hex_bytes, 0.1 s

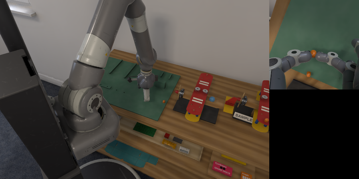R 50 824 845, 0 100 0, -5 0 100, 7, tips 0 -18 158, 30 95 176, 0 13 160, -30 98 175. Base. Camera 1636, -1 67 74, 100 2 0

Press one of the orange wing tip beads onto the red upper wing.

7C68017AE800800800FFF8008008008008008008008008008007D580B800800800
